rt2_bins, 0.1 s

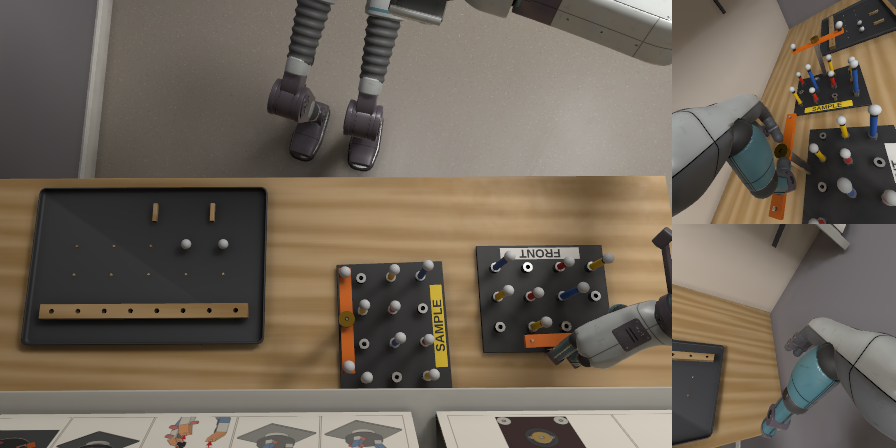R 734 -474 317, 0 0 -100, 98 -20 0, 119, tips 21 -14 152, 30 130 154, 6 130 155. L 659 587 152, -1 0 -100, -74 67 1, 16, tips 23 -32 133, 26 -83 135, 9 -54 83. Camera 854 237 1154, -26 -7 -96, -29 96 0

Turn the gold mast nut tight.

0 128 128 128 128 128 128 0 128 128 128 128 128 128 128 128 128 127 128 128 128 127 162 216 128 128 128 128 128 128 128 128 131
